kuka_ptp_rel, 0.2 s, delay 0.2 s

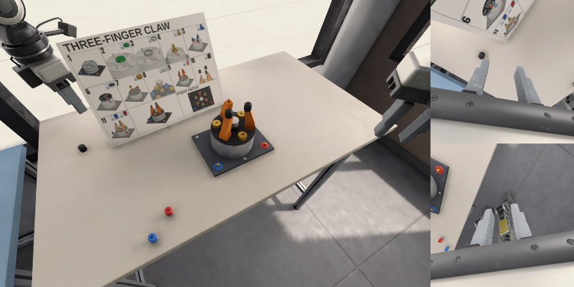R joints 98 77 -84 124 -80 100 70, 339 -307 242, 0 1 -100, -37 -93 0, 28. L joints 93 60 -92 90 92 -88 -8, 483 336 184, 4 -3 -100, -62 -79 0, 42. Torso joints 476. Base. Head 0 52. Camera 115 0 492, 62 0 -78, 0 -100 0

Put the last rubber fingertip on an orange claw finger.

L: PTP_REL {A1 -3.96, A2 0.46, A3 -0.71, A4 -3.91, A5 -0.88, A6 3.54, A7 -2.97}
